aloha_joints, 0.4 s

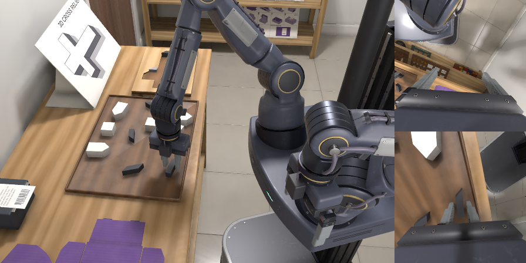R joints 1 40 12 113 -46 41 -10, 415 -144 35, 0 0 -100, -84 55 0, 29. L joints -34 -26 -17 120 -27 92 20, 231 280 296, 0 0 -100, 0 100 0, 110. Torso joints 464. Base. Camera 534 646 930, -18 -70 -69, -97 26 -1
[-0.595, -0.459, -0.302, 2.101, -0.463, 1.601, 0.344, 1.00, 0.014, 0.700, 0.211, 1.973, -0.795, 0.708, -0.167, 0.27, 0.464, 0.000, 0.000, 0.000]

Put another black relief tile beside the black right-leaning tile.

[-0.595, -0.459, -0.302, 2.101, -0.463, 1.601, 0.344, 1.00, 0.013, 0.706, 0.209, 1.969, -0.796, 0.707, -0.166, 0.08, 0.464, 0.000, 0.000, 0.000]
